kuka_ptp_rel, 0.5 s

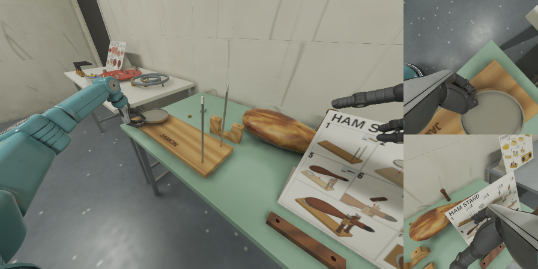R joints 147 39 -87 119 -88 96 -12, 523 -119 318, 50 56 -66, 36 -83 -42, 96, tips 15 -12 123, 21 106 124, 4 106 125. L joints 89 62 -54 51 82 -82 150, 656 578 65, 81 -22 -55, 53 -14 84, 1, tips 16 -44 123, 26 -58 125, 4 -60 125. Torso joints 128. Base. Head 26 37. Camera 232 38 431, 72 35 -61, 43 -90 0

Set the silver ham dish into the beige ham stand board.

L: PTP_REL {A1 0.11, A2 -0.13, A3 0.00, A4 -0.23, A5 -0.08, A6 -0.05, A7 -0.11}
L: GRIP(16.6)
L: SET_thumb({thumb_x -1.0, thumb_y 12.4, thumb_z 1.2})
L: SET_index({index_x -1.1, index_y -7.9, index_z 0.7})
L: SET_middle({middle_x -0.1, middle_y -8.5, middle_z 0.4})
